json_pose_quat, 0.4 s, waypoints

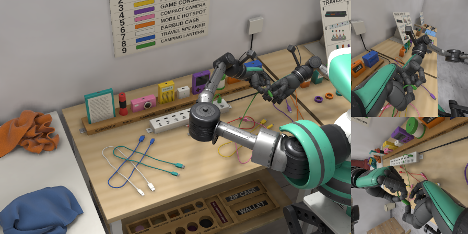R 464 28 158, -56 83 1, 55 38 -74, 10, tips 18 29 107, 18 65 108, 6 43 74, -10 40 66, -22 40 58. L 482 28 174, -63 -36 -68, -59 80 12, 0, tips 18 -37 106, 19 -53 109, 7 -45 63, -10 -43 56, -22 -42 51. Base. Camera -656 928 1324, 67 -31 -67, -41 -91 1
{"right": {"position": [0.464, 0.028, 0.158], "rotation": [0.709, -0.555, -0.432, -0.050], "gripper": 0.010, "thumb": [0.018, 0.029, 0.107], "index": [0.018, 0.065, 0.108], "middle": [0.006, 0.043, 0.074], "ring": [-0.010, 0.040, 0.066], "little": [-0.022, 0.040, 0.058]}, "left": {"position": [0.482, 0.028, 0.174], "rotation": [0.392, 0.308, -0.864, 0.071], "gripper": 0.000, "thumb": [0.018, -0.037, 0.106], "index": [0.019, -0.053, 0.109], "middle": [0.007, -0.045, 0.063], "ring": [-0.010, -0.043, 0.056], "little": [-0.022, -0.042, 0.051]}, "base": [0.000, 0.000, 0.000]}

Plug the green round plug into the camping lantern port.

{"right": {"position": [0.465, 0.006, 0.148], "gripper": 0.009, "thumb": [0.018, 0.030, 0.107], "middle": [0.006, 0.044, 0.074], "ring": [-0.010, 0.040, 0.065], "little": [-0.022, 0.040, 0.059]}, "left": {"position": [0.485, 0.029, 0.175], "rotation": [0.388, 0.313, -0.864, 0.071], "thumb": [0.019, -0.043, 0.103], "index": [0.021, -0.045, 0.104], "middle": [0.006, -0.045, 0.063], "ring": [-0.010, -0.044, 0.056]}}
